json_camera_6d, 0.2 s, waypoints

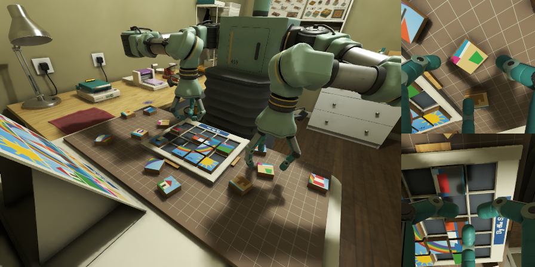R -42 -54 665, -2 85 52, 93 -17 31, 26, tips 0 -22 133, 18 10 132, -18 11 132. L 176 67 496, -6 85 52, 82 34 -46, 80, tips 0 48 146, 41 -24 147, -41 -23 146. Base. Camera 377, 4 -86 -52
{"right": {"position": [-0.042, -0.054, 0.665], "rotation": [-0.355, -0.497, 0.792, 0.935, -0.168, 0.313], "gripper": 0.026, "thumb": [0.000, -0.022, 0.133], "index": [0.018, 0.010, 0.132], "middle": [-0.018, 0.011, 0.132]}, "left": {"position": [0.176, 0.067, 0.496], "rotation": [0.572, -0.401, 0.716, 0.818, 0.339, -0.464], "gripper": 0.080, "thumb": [0.000, 0.048, 0.146], "index": [0.041, -0.024, 0.147], "middle": [-0.041, -0.023, 0.146]}, "base": [0.000, 0.000, 0.000]}

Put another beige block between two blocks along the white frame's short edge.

{"right": {"position": [-0.044, -0.054, 0.666], "rotation": [-0.387, -0.493, 0.779, 0.922, -0.185, 0.341], "gripper": 0.035, "thumb": [0.000, -0.029, 0.133], "index": [0.025, 0.014, 0.133], "middle": [-0.025, 0.015, 0.133]}, "left": {"position": [0.181, 0.068, 0.494], "rotation": [0.571, -0.401, 0.716, 0.819, 0.338, -0.464], "gripper": 0.074, "thumb": [0.000, 0.044, 0.146], "index": [0.038, -0.022, 0.146], "middle": [-0.038, -0.022, 0.146]}, "base": [0.000, 0.000, 0.000]}
